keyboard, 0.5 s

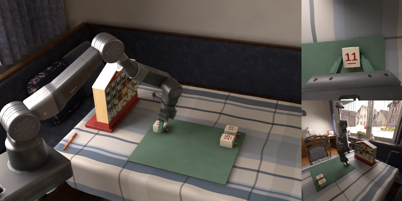R 3 1102 1572, -22 97 10, 40 0 92, 55. Base. Camera 1134, -2 52 85, 100 5 0

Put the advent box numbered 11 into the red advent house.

> d7 f1 s4 i7 j16
